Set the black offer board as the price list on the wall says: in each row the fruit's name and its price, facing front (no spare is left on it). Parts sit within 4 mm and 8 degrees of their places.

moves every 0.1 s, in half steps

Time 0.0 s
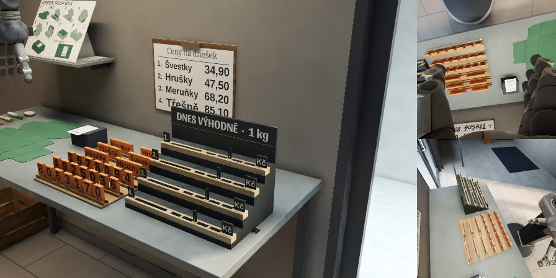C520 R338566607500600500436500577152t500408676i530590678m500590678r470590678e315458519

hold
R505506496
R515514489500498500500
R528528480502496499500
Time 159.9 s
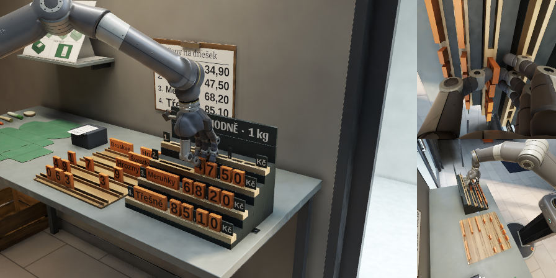C520 R491622544510599514558483580008t500499671i530539678m500530679r470537678e395514550

R500510500
hold
hold
Rt500497501m500503500
Rt500496502
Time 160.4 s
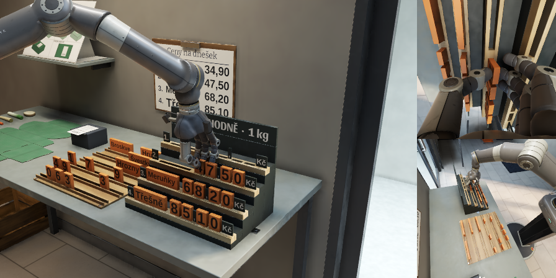C520 R491623544510599514558483580010t500498671i530539678m500532679r470537678e395514550

Rt500495503
Rt500497502m500503500
hold
Rt500499500
Rm500502499
Rt500499499
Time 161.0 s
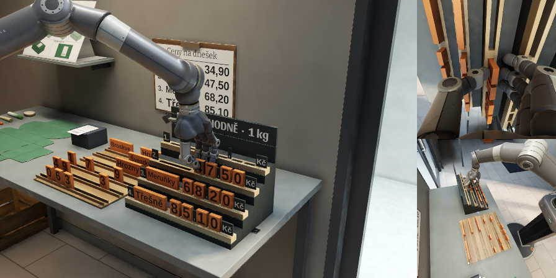C520 R491623544510599514558483580018t500494673i530539678m500536678r470537678e395514550

hold
Rt500499500
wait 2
R500484500
R496468502
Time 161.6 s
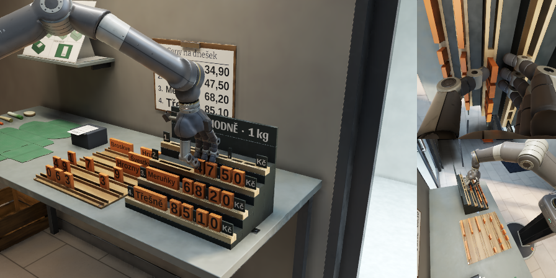C520 R491621544510599514558483580019t500494673i530539678m500536678r470537678e395514550

R479462512
R461464525
R440472541
R424484551e442450540
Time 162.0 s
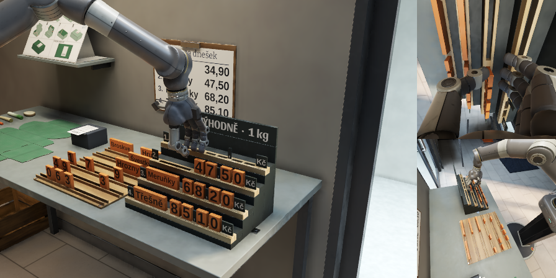C520 R480614551511598514558482580019t500494673i530539678m500536678r470537678e387504554

R416494557e438454542
R416498557e440456537
R417498554e439460530
R415500555e439464526
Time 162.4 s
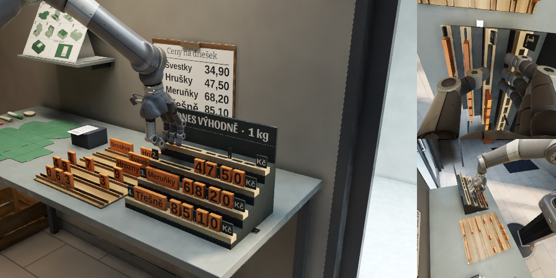C520 R461614563511598514558482580019t500494673i530539678m500536678r470537678e373494562

R416500557e440466523
R419500559e442470522
R427506562e449480524
R439512568e457492526
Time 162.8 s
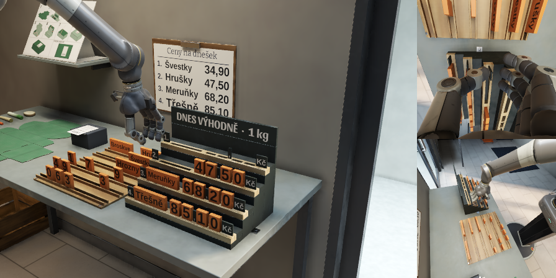C520 R446614575511598514558483580019t500494673i530539678m500536678r470537678e360487567

R456516576e467506533
R470522582e478518539
R486528588e489530543
R500532590e499542545
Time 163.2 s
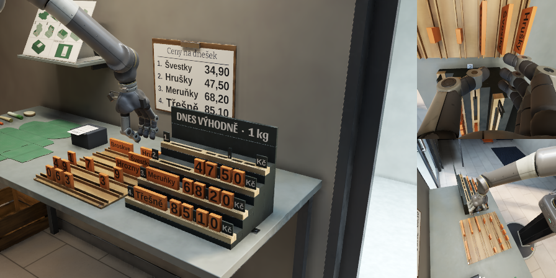C520 R439620596510599513558483580019t500494673i530539678m500536678r470537678e354490576

R510536592e505550544
R514538593e509556544
R516538592e509560542
R516540587e511562539
